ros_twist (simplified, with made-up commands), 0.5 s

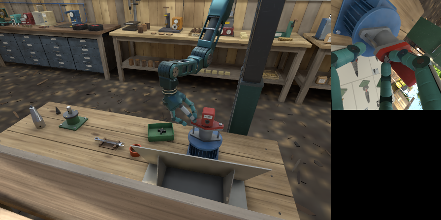R 117 417 204, -68 -9 -73, -72 -10 69, 34, tips 0 -46 153, 13 7 153, -13 8 154. Base. Camera 3 1066 692, 29 -78 -56, -94 -34 -1

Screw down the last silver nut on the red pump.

twist: {linear: {x: -0.003, y: -0.012, z: 0.000}, angular: {x: -0.01, y: 0.01, z: -1.42}}
gripper: {position: 0.019}
thumb: {thumb_x: 0.000, thumb_y: 0.000, thumb_z: 0.000}
index: {index_x: -0.005, index_y: -0.004, index_z: -0.003}
middle: {middle_x: -0.004, middle_y: 0.003, middle_z: -0.002}
cmd_vel: {linear: {x: 0.000, y: 0.000}, angular: {z: 0.000}}
